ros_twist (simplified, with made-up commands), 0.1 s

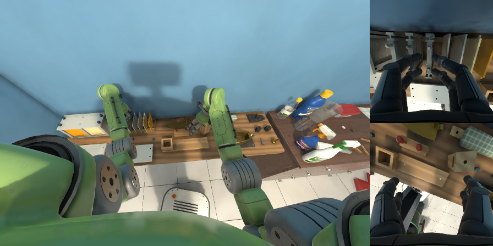R 498 -16 1026, 2 12 -99, 61 -79 -9, 126, tips 18 -74 147, 18 74 147, -18 74 147, -18 -74 147. L 520 491 977, 11 12 -99, 26 -96 -8, 19, tips 18 8 146, 18 -28 147, -18 -28 147, -18 8 147. Base. Camera 103 14 1653, 54 9 -84, 17 -99 0

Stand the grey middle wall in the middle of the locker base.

right_twist: {linear: {x: 0.000, y: 0.000, z: 0.000}, angular: {x: 0.00, y: 0.00, z: 0.00}}
right_gripper: {position: 0.126}
right_thumb: {thumb_x: 0.000, thumb_y: 0.000, thumb_z: 0.000}
right_index: {index_x: 0.000, index_y: 0.000, index_z: 0.000}
right_middle: {middle_x: 0.000, middle_y: 0.000, middle_z: 0.000}
right_ring: {ring_x: 0.000, ring_y: 0.000, ring_z: 0.000}
left_twist: {linear: {x: 0.001, y: 0.001, z: -0.079}, angular: {x: 0.00, y: 0.00, z: 0.00}}
left_gripper: {position: 0.020}
left_thumb: {thumb_x: 0.000, thumb_y: 0.000, thumb_z: 0.000}
left_index: {index_x: 0.000, index_y: 0.000, index_z: 0.000}
left_middle: {middle_x: 0.000, middle_y: 0.000, middle_z: 0.000}
left_ring: {ring_x: 0.000, ring_y: 0.000, ring_z: 0.000}
cmd_vel: {linear: {x: 0.000, y: 0.000}, angular: {z: 0.00}}
